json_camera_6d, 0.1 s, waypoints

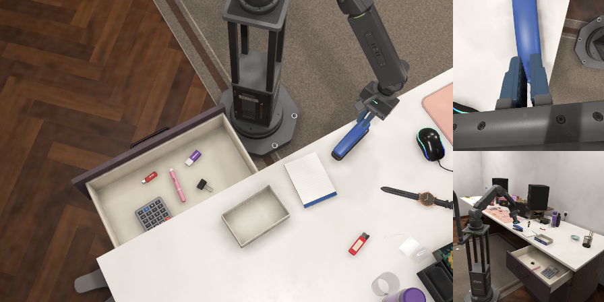R 400 -93 1510, -28 63 72, -74 -62 25, 8. Camera 2258, -5 -36 -93
{"arm": {"position": [0.400, -0.093, 1.510], "rotation": [-0.610, 0.464, -0.642, -0.740, -0.623, 0.253], "gripper": 0.008}}

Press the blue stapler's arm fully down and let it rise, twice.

{"arm": {"position": [0.406, -0.085, 1.547], "rotation": [-0.662, 0.470, -0.584, -0.710, -0.644, 0.286], "gripper": 0.000}}
